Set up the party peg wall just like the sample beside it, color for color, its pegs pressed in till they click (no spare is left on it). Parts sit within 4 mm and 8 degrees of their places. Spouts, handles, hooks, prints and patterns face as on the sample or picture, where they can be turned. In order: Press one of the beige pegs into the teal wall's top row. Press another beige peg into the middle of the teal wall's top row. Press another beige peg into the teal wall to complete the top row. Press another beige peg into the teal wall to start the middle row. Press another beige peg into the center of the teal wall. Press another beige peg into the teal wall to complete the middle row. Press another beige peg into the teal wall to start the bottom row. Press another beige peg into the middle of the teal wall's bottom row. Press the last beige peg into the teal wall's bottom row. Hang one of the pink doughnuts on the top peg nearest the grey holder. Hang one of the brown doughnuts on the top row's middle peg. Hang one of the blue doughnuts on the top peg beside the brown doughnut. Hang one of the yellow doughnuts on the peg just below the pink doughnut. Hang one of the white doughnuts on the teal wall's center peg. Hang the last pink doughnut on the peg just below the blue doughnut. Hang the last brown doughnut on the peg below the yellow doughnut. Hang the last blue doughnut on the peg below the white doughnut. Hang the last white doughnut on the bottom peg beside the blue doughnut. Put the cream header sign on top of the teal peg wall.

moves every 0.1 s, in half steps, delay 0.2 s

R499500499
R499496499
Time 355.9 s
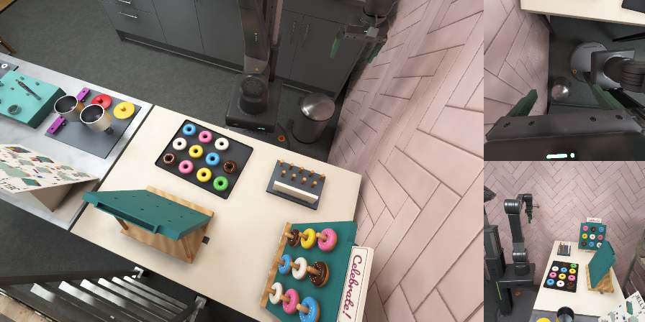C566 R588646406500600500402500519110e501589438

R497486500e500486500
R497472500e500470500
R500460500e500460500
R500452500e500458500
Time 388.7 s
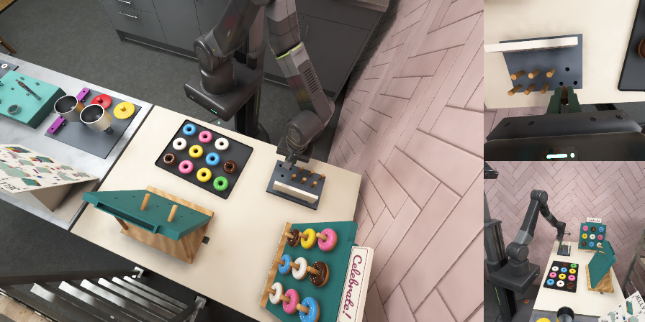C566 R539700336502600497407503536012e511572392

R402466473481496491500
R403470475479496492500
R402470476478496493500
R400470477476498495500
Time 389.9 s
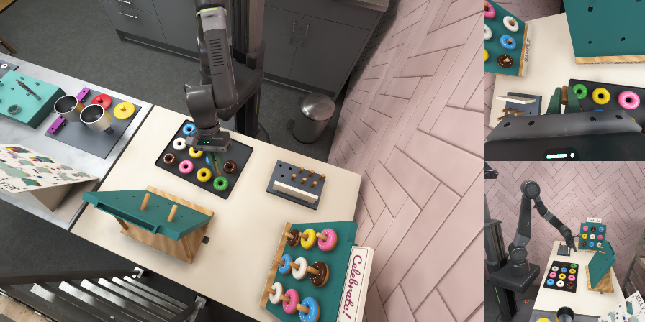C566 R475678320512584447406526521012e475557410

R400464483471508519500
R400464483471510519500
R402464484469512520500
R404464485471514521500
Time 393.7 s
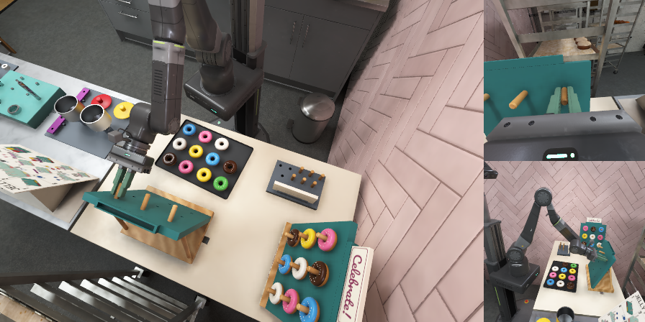C566 R410660294465534413407500537012e458564391

hold
R500496506500500500514
hold
hold
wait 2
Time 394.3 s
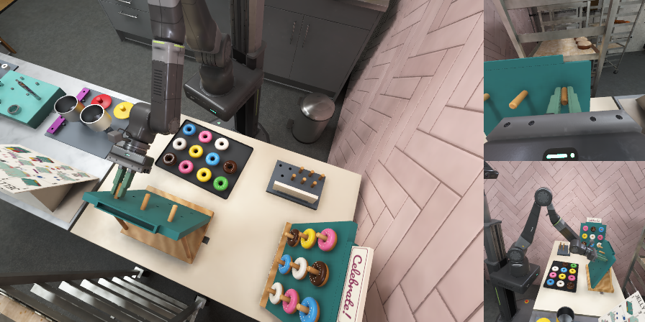C566 R410660294465534413407500537012e458564391

hold
R506494519
R519482548
R544482566504496496500
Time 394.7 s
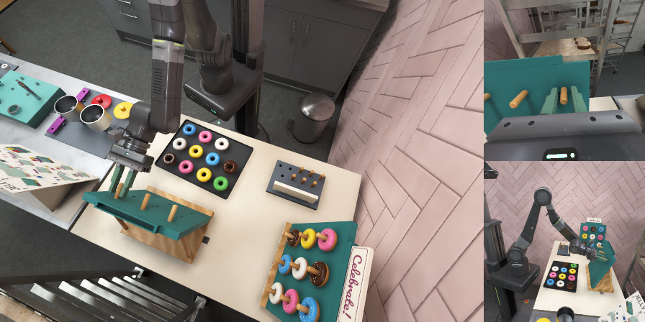C566 R410660294465534413407500537026e458564392

R574498563513488488500
R591518546519482480500
R595530530522482477500
R595536518528482477500
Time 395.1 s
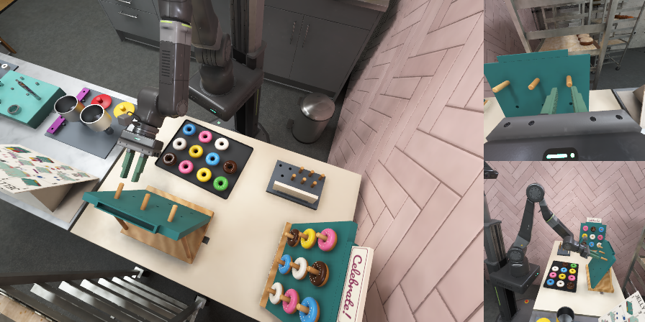C566 R420658306470539413406502533026e463559404

R597536511529484476500
R600536511529486476500
R603536512529488479500
R606534512531488480500
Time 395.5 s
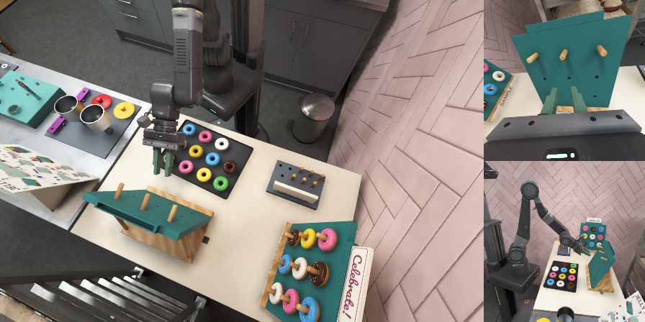C566 R440665310490559420404514523026e467557410

R611532512533490480500
R614530512536492483500
R615530514535492487500
R614530515533494489500
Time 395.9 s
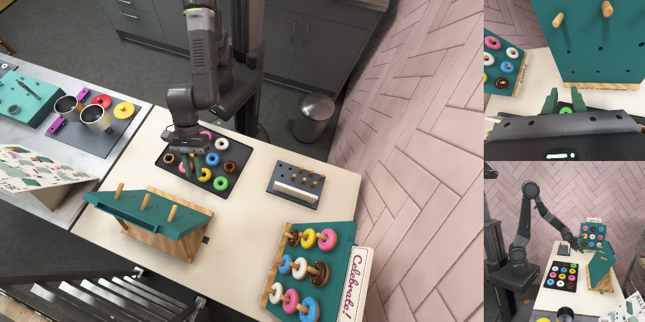C566 R463673313506576435405524520026e472557409

R610528516531496493500
R608526517530498497500
R608526517530500500500
R605526517528502504500
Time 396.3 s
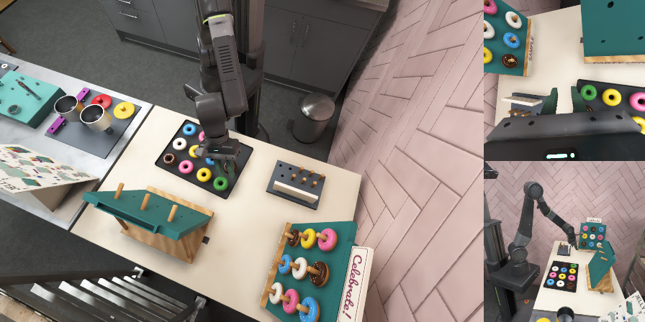C566 R488680316514589457406526523026e479559404

R604524519527502505500
R604524521524504505500
R602526523522506507500
R600532523522504509500
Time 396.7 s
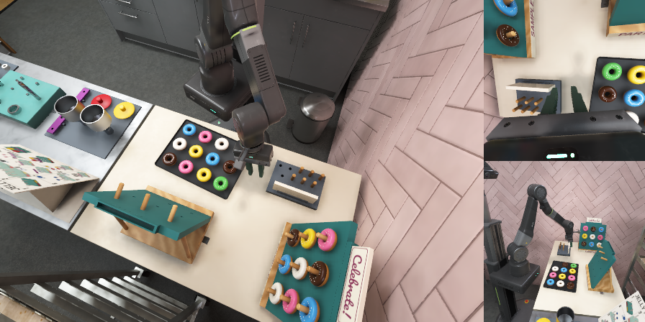C566 R512685319511597477406518529026e491563397

R600536523521504508500
R588542522518506508500
R569546519514504506500
R543544512508502503500
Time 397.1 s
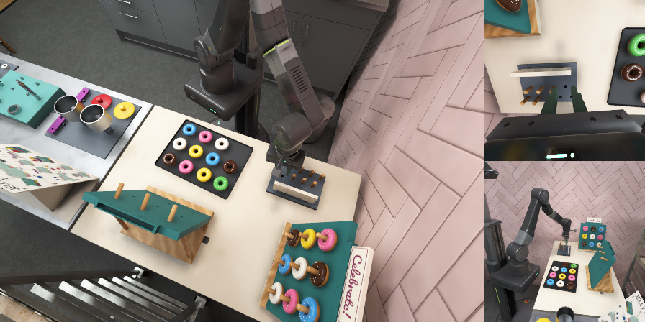C566 R535692324504600493406506535026e506571390

R518534505
R503520503
R499508501
hold
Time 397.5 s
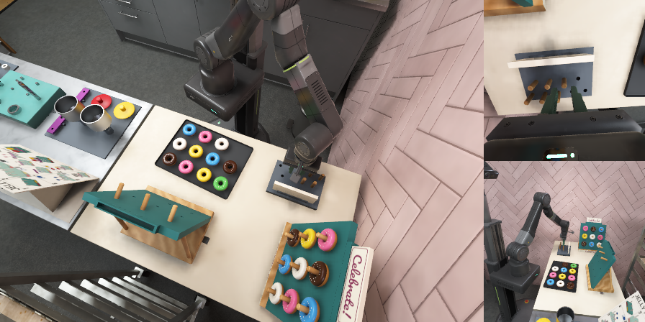C566 R545702326500600500407500537026e515578385

hold
hold
R499524501
R499550501
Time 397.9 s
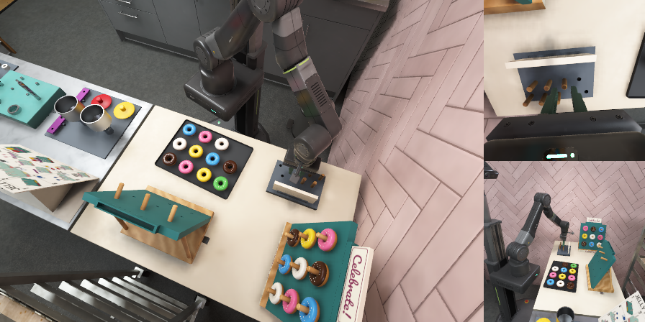C566 R545703326500600500407500537026e516579385

R499556501
R499546501499500501474
R499530501
R499514501
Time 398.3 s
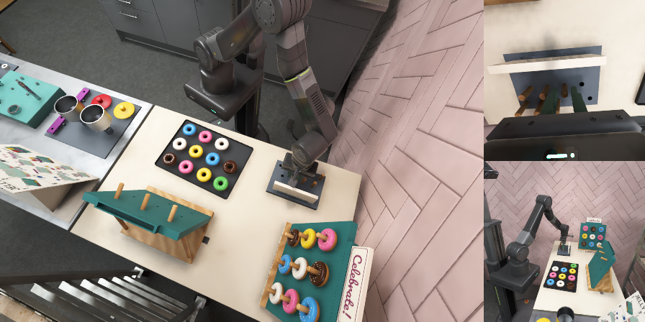C566 R545713326500600500407500537026e519583381

hold
R499500501
hold
hold
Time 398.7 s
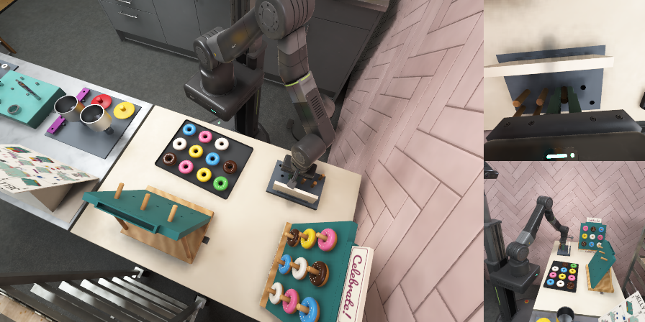C566 R545716326500600500407500537012e521585380

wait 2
R499466501
R494432500
R477414499496498493500
R459416494489496485500
R440426490481492479500
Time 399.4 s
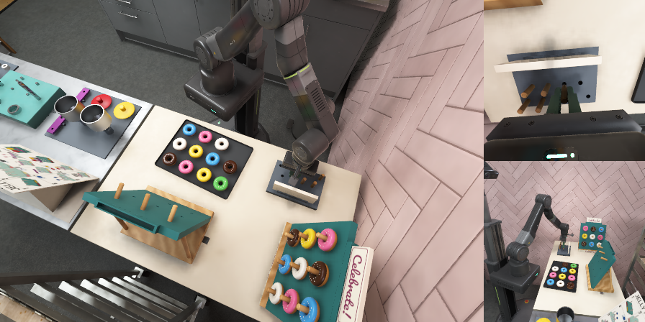C566 R545707326501600499407501537012e518581383

R426442487475490479500
R419460482471492480500
R416474477470494482500
R415484475468494486500
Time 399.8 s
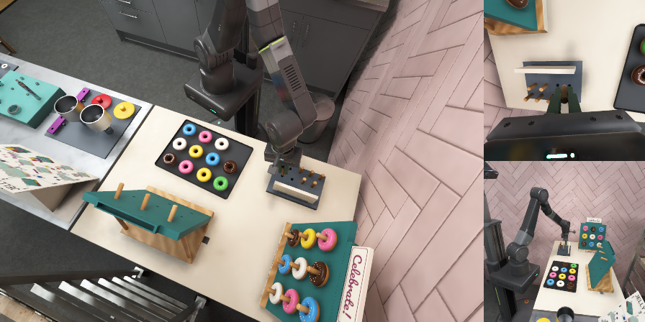C566 R531692324516597484407520529012e502568392

R413490476465496491500
R413492476463500498500
R416492477464502503500
R422494477466504507500
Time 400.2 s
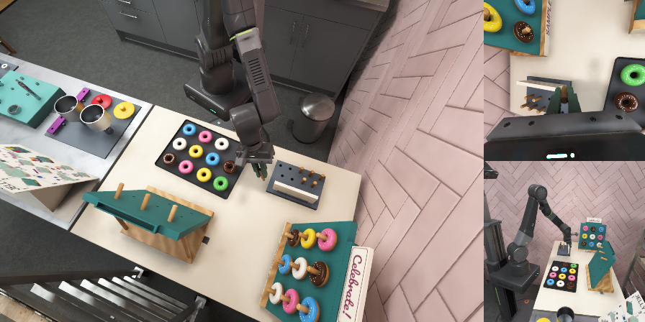C566 R512689318526588461408535519012e490563397

R422494477464504511500
R423492478465506513500
R423490478467508514500
R424488480467510517500
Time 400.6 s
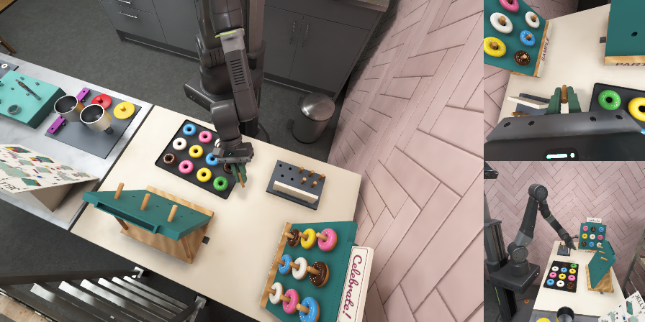C566 R495687313520576438406534511012e484562397

R427486480468512518500
R433484480472514520500
R437480479475518520500
R440476479478520520500
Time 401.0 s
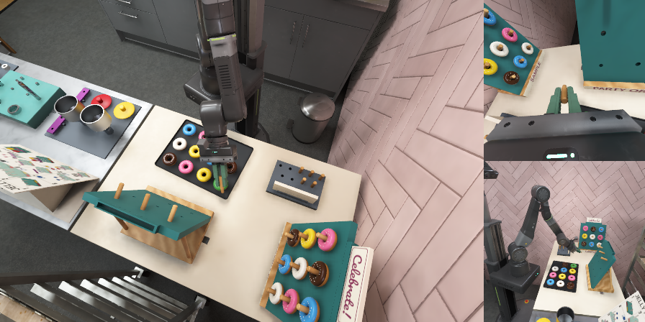C566 R479684308505560420404524512012e482563393

R446476479479522522500
R449476477482522522500
R449476471485524522500
R453482467488522519500
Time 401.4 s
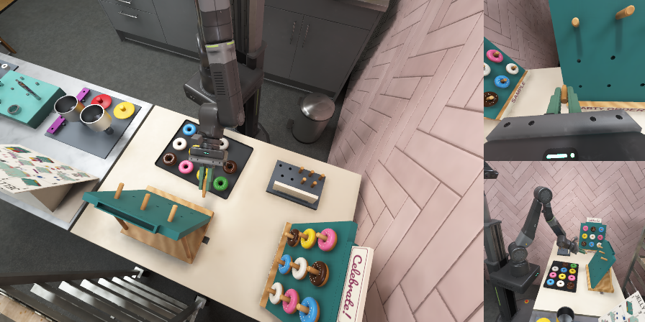C566 R466679303483545412403510524012e481565389

R462490467491516517500
R474496472494510508500
R485502478497504503500
R493502490
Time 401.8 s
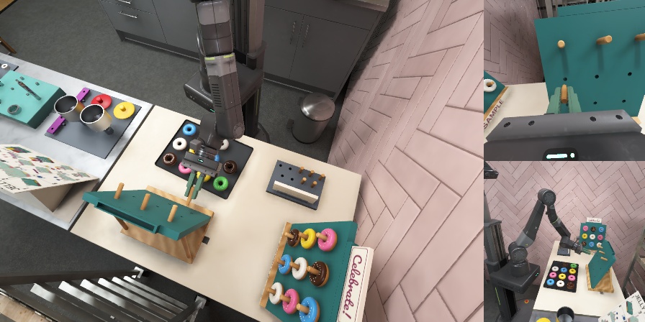C566 R456676296465535413407500537012e481568383

hold
R500498503
hold
hold
hold
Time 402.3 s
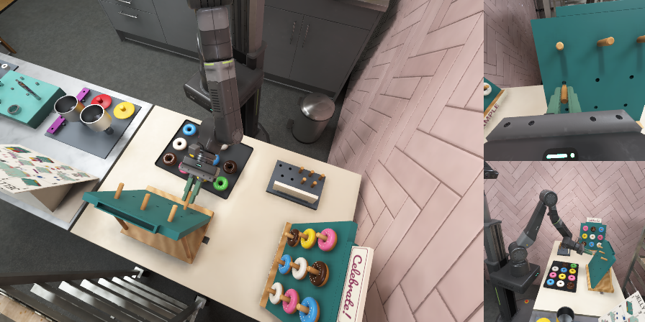C566 R455677293464534413407500538012e480570381

hold
R500498506
hold
R500498503
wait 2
R492504488
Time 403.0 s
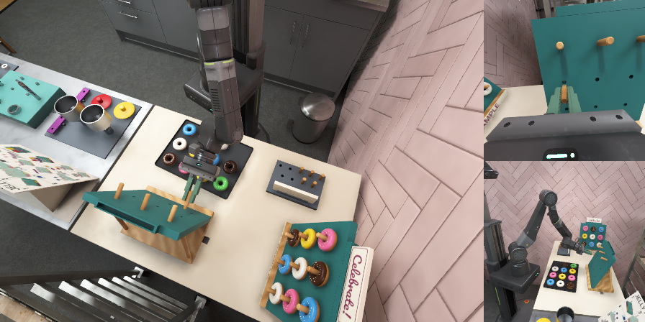C566 R455677293465534413407500538012e480570381

R488508475
R490508477
R494506484
R493504490
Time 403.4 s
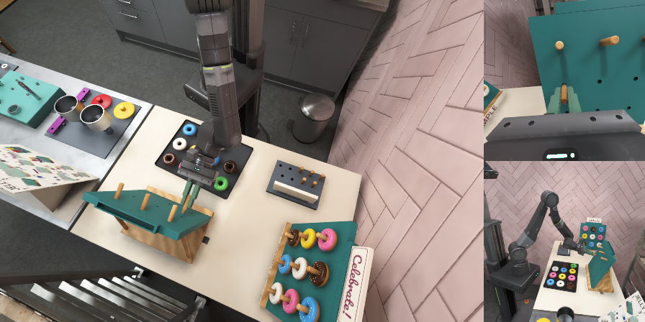C566 R454678290465534413407500538012e480571378

R495502494
R497500497
hold
hold
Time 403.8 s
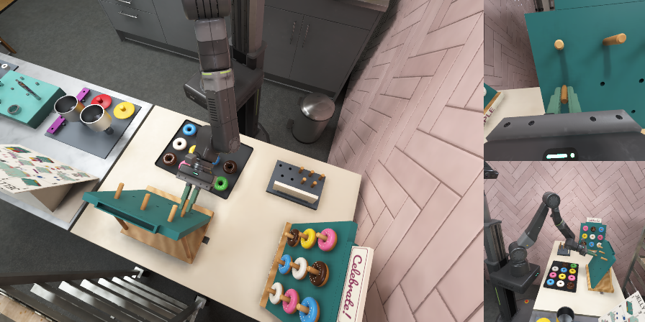C566 R453679287465534413407500538012e479573376

hold
R495502494
R492506486
R491506481
R490506480
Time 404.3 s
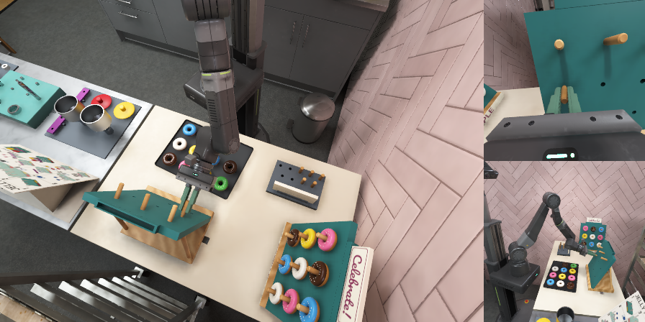C566 R453680286465534413407500538012e479573375

R492506483
R493504487
R496500496
R501498504
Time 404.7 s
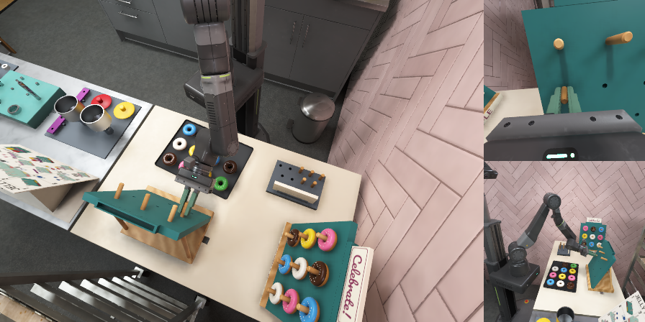C566 R452680285465534413407500537012e479575374

R500496506
R500496506
hold
hold
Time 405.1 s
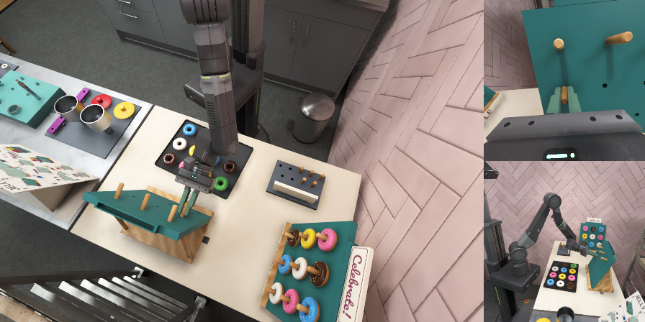C566 R452680285465534413407500537012e479574374

R500496506500500500514
hold
hold
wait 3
R505494517
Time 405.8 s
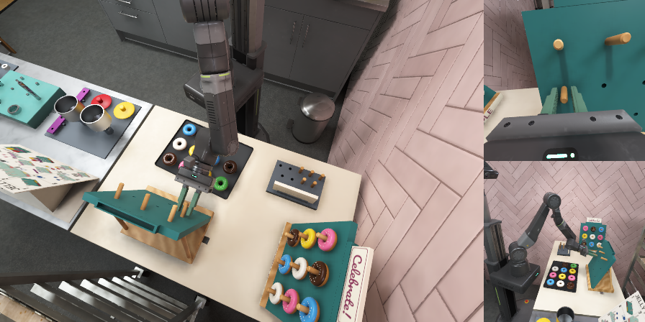C566 R452680286465534413407500537026e479574375

R516482545
R530482562502494496500
R545498564506486486500
R551514553512480481500
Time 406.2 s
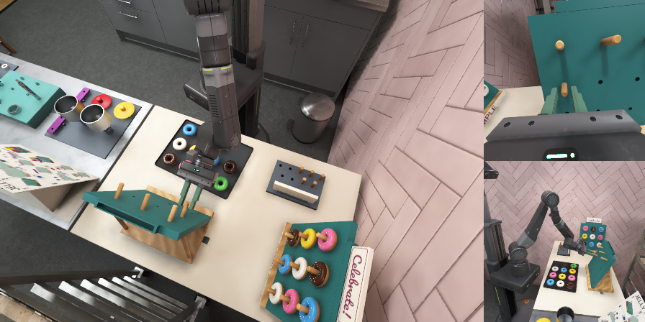C566 R455678291465535413407500537026e480572378

R553522541515478478500
R554524532518476478500
R555524528521478478500
R557524527521480478500
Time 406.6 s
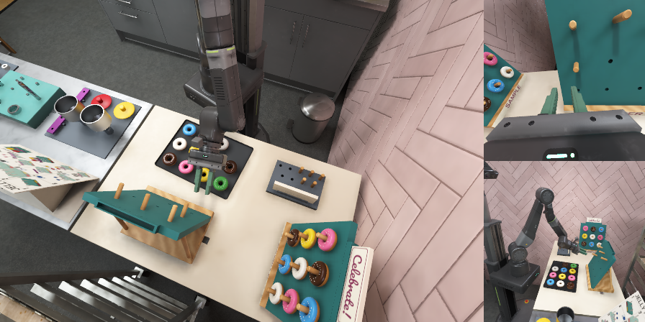C566 R467681302485547413403511523026e481567386

R561524525522482480500
R567522526526484481500
R570518526529486481500
R572516526530490483500
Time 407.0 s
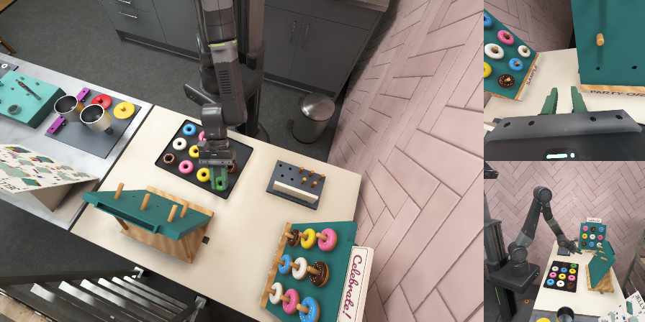C566 R480687307506562421404524512026e482565390

R575514526532492484500
R579510528535492485500
R581506529535494487500
R582506530536496492500
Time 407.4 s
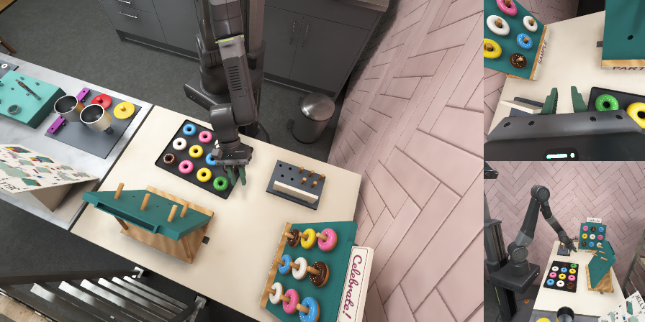C566 R497691313520577439407534512026e485564393

R585506531536498494500
R589504532534500499500
R592504535534502504500
R593504537534504510500
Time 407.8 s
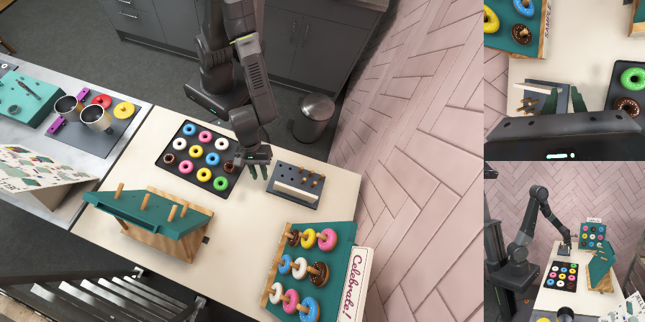C566 R515692319525589462408534519026e491564394

R593504537532504514500
R590510536529506517500
R587514539526508520500
R579522536522508521500
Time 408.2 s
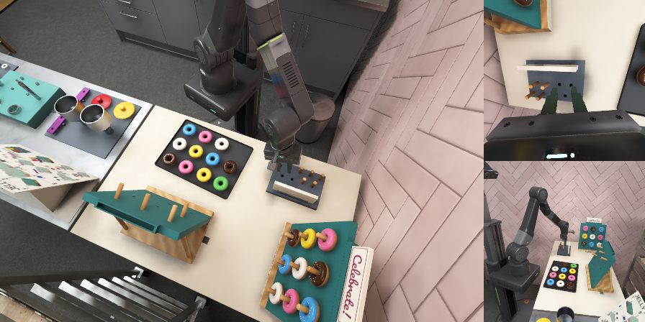C566 R537694326516598485406520529026e502567394

R564530531516508518500
R540532520509506510500
R517528509504502504500
R500518503
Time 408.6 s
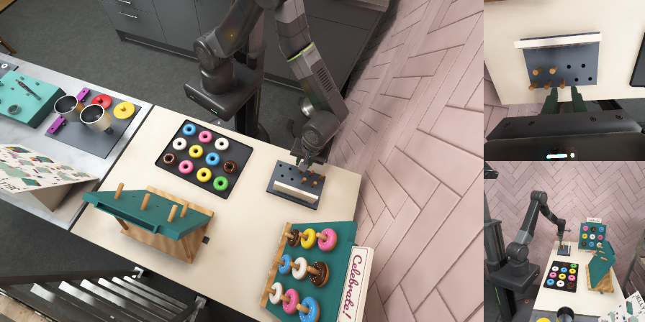C566 R553700333501600499407501537026e516575391

hold
R497500500
hold
hold
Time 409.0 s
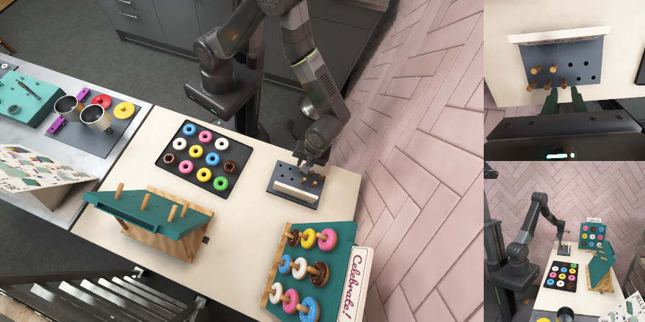C566 R554703334500600500407500537026e520578390

hold
hold
hold
R497498500
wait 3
R497526500
R497552500
R499558499
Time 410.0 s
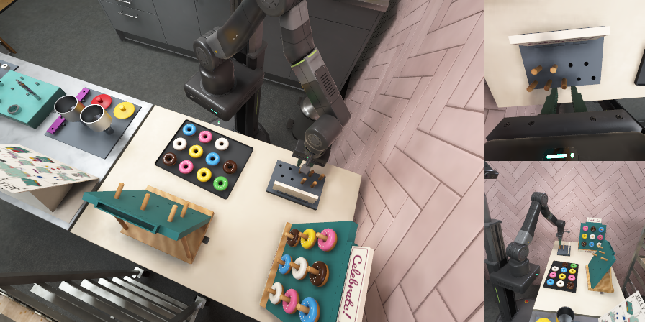C566 R554703333500600500407500537026e520578389

R500548500499500499474
R499530501
R499514501
R499504501
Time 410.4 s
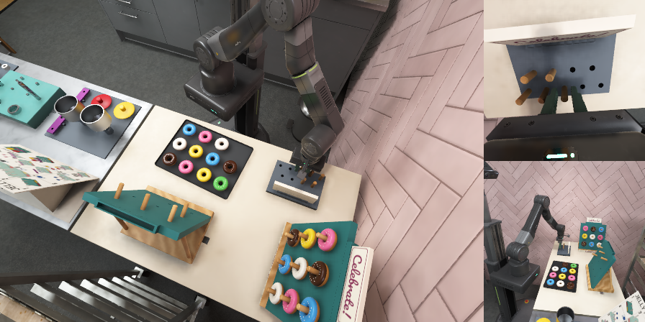C566 R554715333500600500407500537026e524584385

hold
hold
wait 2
R499466501
R494432500
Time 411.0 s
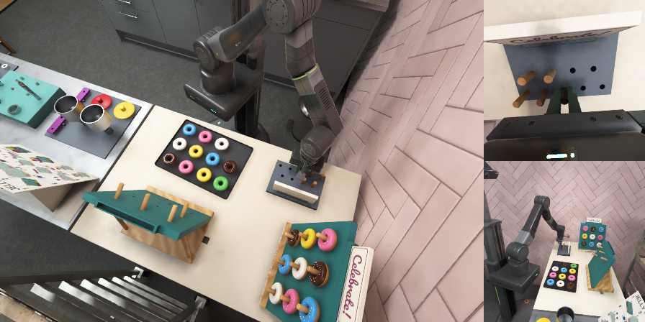C566 R554716333500600500407500537012e525585384

R469422496495496494500
R442432490489494488500
R419450485486494485500
R405470482482494484500
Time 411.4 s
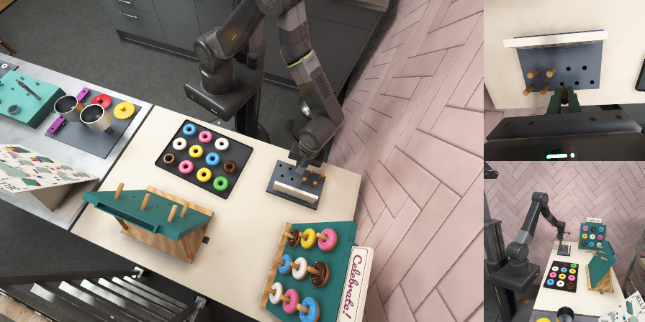C566 R549703333503600497407504535012e519578389

R399484479477494483500
R398490480475494485500
R396492479474496489500
R396490476471498494500
